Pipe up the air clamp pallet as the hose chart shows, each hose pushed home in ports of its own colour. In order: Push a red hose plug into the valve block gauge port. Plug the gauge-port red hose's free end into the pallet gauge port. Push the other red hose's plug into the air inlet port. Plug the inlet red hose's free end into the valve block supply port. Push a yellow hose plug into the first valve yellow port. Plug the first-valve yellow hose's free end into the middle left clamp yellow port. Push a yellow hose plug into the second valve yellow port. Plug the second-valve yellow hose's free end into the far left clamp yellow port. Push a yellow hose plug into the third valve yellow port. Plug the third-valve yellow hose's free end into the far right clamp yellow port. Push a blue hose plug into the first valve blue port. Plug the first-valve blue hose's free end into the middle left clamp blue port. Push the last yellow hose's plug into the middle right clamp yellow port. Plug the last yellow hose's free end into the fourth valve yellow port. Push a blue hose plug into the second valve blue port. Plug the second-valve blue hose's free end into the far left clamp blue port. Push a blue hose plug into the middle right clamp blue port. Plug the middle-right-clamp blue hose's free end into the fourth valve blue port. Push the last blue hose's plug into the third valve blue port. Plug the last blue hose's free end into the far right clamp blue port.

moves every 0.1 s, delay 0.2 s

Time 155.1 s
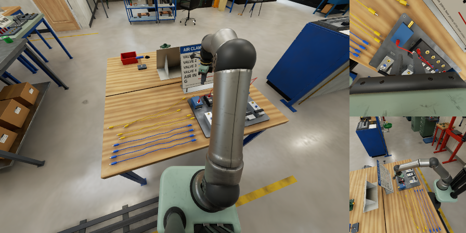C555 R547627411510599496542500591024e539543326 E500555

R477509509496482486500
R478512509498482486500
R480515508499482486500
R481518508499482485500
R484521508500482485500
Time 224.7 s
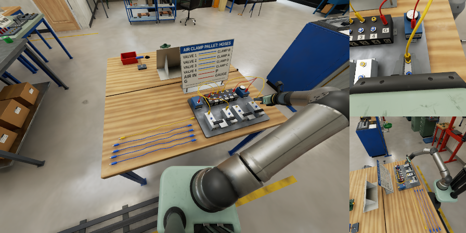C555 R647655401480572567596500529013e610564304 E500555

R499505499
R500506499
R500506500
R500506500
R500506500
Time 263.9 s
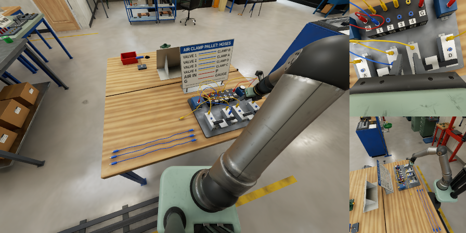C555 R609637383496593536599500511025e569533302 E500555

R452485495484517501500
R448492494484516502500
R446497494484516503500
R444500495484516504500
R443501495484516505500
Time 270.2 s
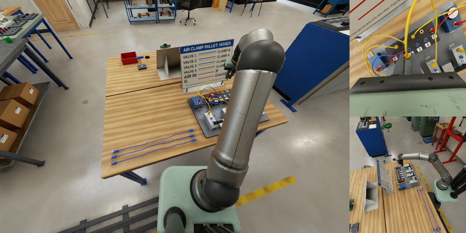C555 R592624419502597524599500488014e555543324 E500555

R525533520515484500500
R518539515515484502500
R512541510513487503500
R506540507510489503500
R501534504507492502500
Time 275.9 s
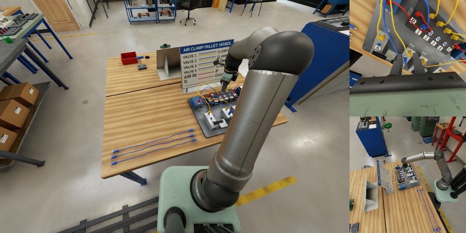C555 R576628391510599495553499585024e554534312 E500555

R472521473493485485500
R473524474495485484500
R474526475496484484500
R473526475496484484500
R473526476497485484500
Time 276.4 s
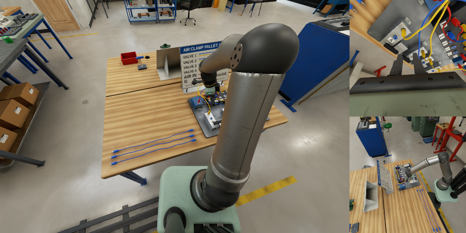C555 R561638375540591490526499597024e541531308 E500555

R473525476499485484500
R472525476500484484500
R472525476500484484500
R473525478501486485500
R475524480502487486500
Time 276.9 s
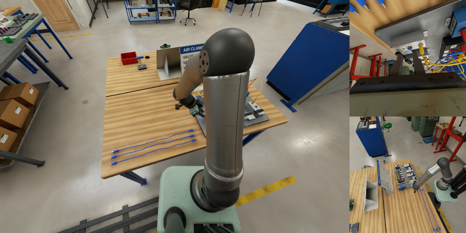C555 R546652361567574504495499600024e525534312 E500555

R480523484503489488500
R484521488502492491500
R490517492501495495500
R495513496501497498500
R498508498
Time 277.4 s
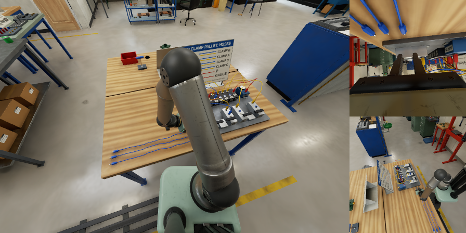C555 R533665351580555523473500596024e504546318 E500555

hold
hold
hold
R500507500499500499500
R499514500
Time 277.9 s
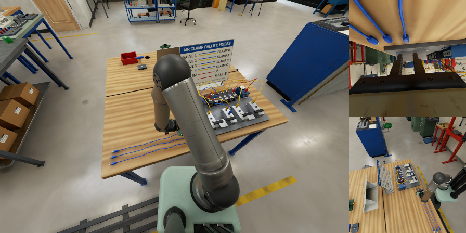C555 R532668350581553526470499595024e500549320 E500555

R499518500
R500517500
R500513500
R500508500
hold
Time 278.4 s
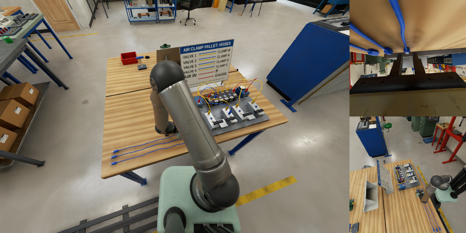C555 R532676350581553525470501595024e497555324 E500555

R500501500
R500501500500500500476
hold
hold
hold
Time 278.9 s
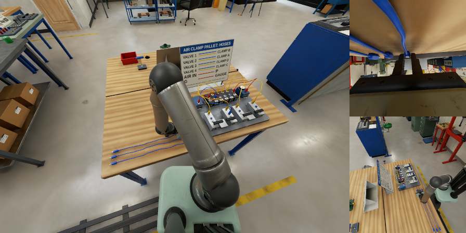C555 R532677350581553525470500595014e496557325 E500555

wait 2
R501493500500501501500
R502485502499502502500
R505478504499505504500
R508474507498507507500
R512469510498510510500
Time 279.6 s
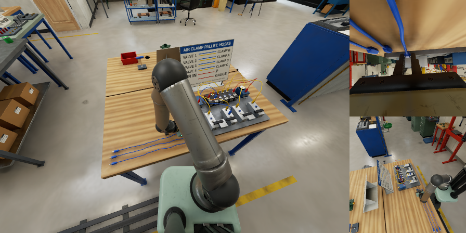C555 R533672351580556522474500596014e501551323 E500555

R516466513498513512500
R517465515498515515500
R518464516499516516500
R518463517500517516500
R518463518501517516500
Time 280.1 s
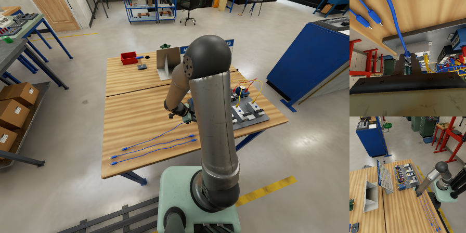C555 R540655357569573503495500600014e519537314 E500555

R518464519502516516500
R519465520503516516500
R520466522504517516500
R521468523505517515500
R523474526506516515500
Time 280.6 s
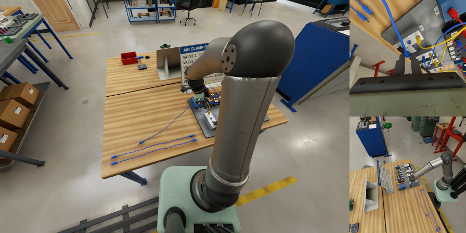C555 R550635368541590488527500596014e536528304 E500555

R525480529507516515500
R528486531508516514500
R529491532509517513500
R531497534510517513500
R532501536511516513500
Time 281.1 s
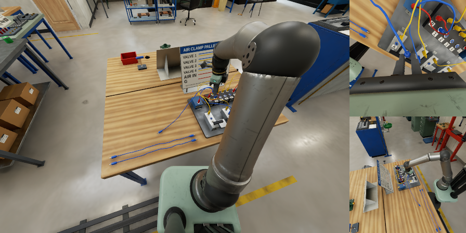C555 R564623384511599492555501583014e546529305 E500555

R531507535512516512500
R530512533513517511500
R527519531514517510500
R524526528514516509500
R519533523514516508500
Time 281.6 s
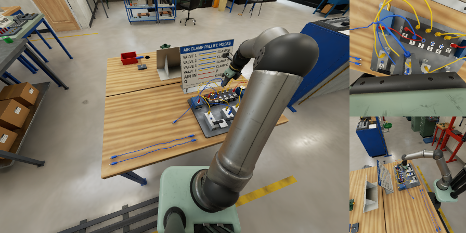C555 R582628404487598517581500559014e561537315 E500555

R514538518514516507500
R509539513513514506500
R505538508512512504500
R502534504509509503500
R500528501505506502500
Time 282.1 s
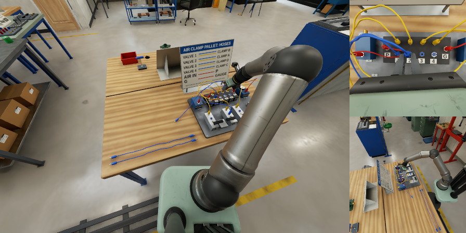C555 R589645413483589542593500537014e571543318 E500555

R499521500503503501500
R499514500
R500507500
hold
hold
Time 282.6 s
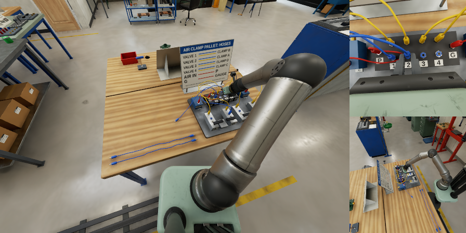C555 R590657414484585550596500529014e579548319 E500555

hold
hold
hold
hold
hold
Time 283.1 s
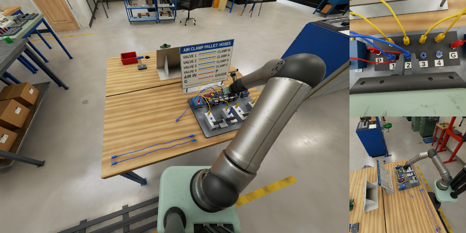C555 R590657414484585550596500529014e579548319 E500555

hold
hold
R499502499
R499505499
R500506499
R501505500
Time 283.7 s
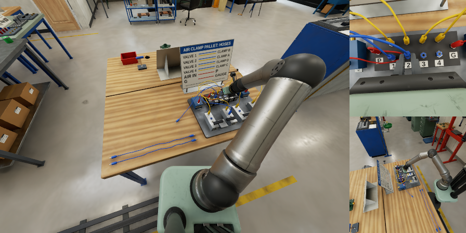C555 R590657414484585550596500530014e579548319 E500555

R500505500
R500506500
R500507500
R500508500
R500508500
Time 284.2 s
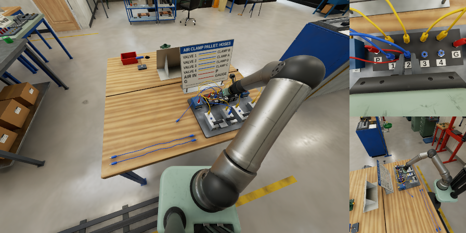C555 R590660414485585550596500529014e581550320 E500555

R500508500
R500510500
R500512500
R500514500
R500516500
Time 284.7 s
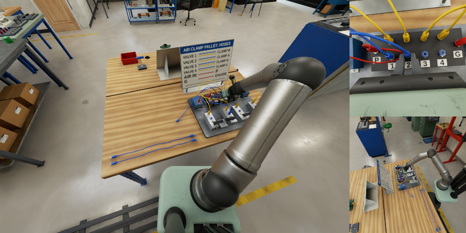C555 R590662414484585551596500530014e582551320 E500555

R500501501500500500500
R500501500498500500500
hold
hold
hold
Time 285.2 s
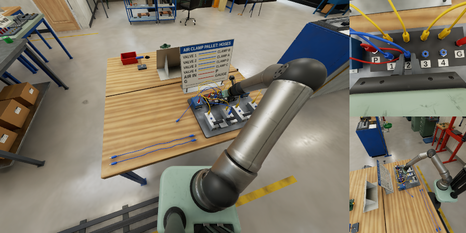C555 R590663414484585551596500530014e583551320 E500555

hold
R500501500499500500510
hold
hold
hold
R500499500
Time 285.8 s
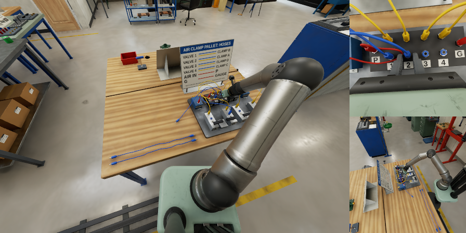C555 R590663414484585550596501530024e582551320 E500555

R500495498
R501489495
R502482492499501499500
R502477491498502499500
R500471490495503499500
R498465489492505498500
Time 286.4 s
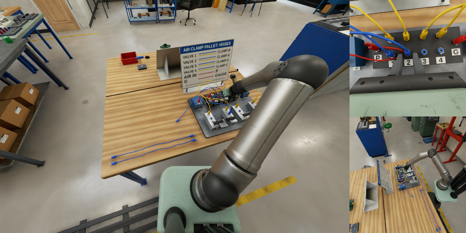C555 R590658412485586550596500529024e580548318 E500555

R492461489488508497500
R485460488485511497500
R477464486483513497500
R470469483482514498500
R462477481481514499500
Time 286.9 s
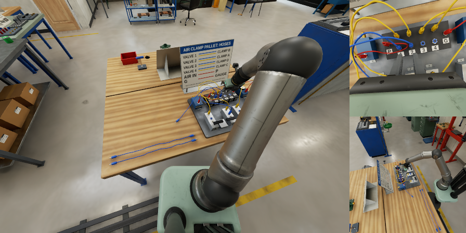C555 R587639406494593535599500517024e561537314 E500555

R457485479481514500500
R454493478481514501500
R452501477480514502500
R452511478480513503500
R453517479481513504500
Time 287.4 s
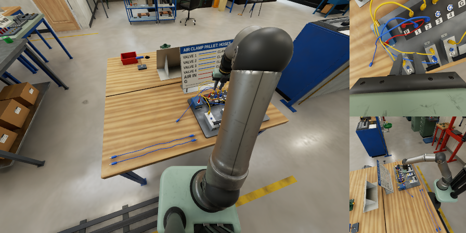C555 R566628395500600503600501490024e544534313 E500555

R455523479482514505500
R457528480482514506500
R457531481482513507500
R457532482483513508500
R458531482484514508500
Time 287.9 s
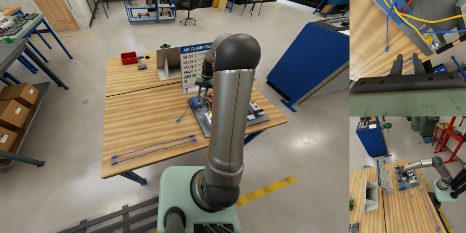C555 R541638383488595470593500465024e537540322 E500555

R458531482484514509500
R460531484485513510500
R463530486487512510500
R469528488490510509500
R476525491493508507500
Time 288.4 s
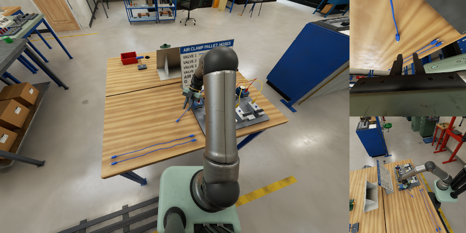C555 R518655373464578448582499442024e534552334 E500555

R485520495495505505500
R492515497497503503500
R497509499
hold
R500500500
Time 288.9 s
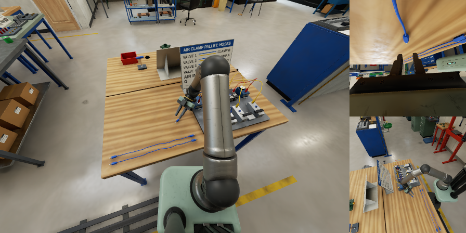C555 R507668369449565444574499432024e535561342 E500555

hold
hold
R500504500
R500510500501501500500
R500516500
R500518500e497511507
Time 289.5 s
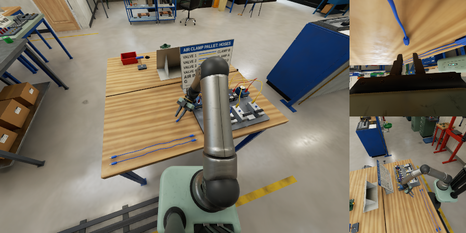C555 R506670369449565445573500432024e535562342 E500555

R500516500e496510506
R500513500
R501509500
R500506500
hold
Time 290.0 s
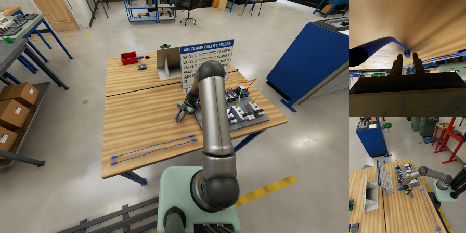C555 R506678369448566445573500431024e534567346 E500555

R500501500500501500476
hold
hold
hold
hold
